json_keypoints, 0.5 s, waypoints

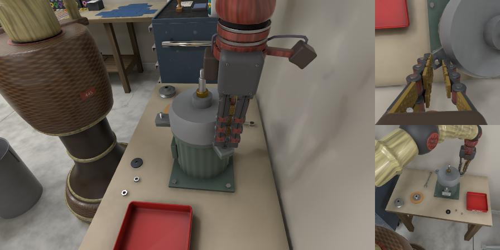R 775 -48 918, -7 5 -100, -43 90 7, 17. Camera 881 -316 1191, -45 60 -66, 83 55 -6
{"arm": {"points": [782.9, -54.2, 1037.5, 783.1, -65.0, 916.5, 767.0, -31.9, 919.2]}}

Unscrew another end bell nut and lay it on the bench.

{"arm": {"points": [782.3, -54.6, 1016.8, 782.8, -65.4, 895.9, 766.7, -32.3, 898.4]}}
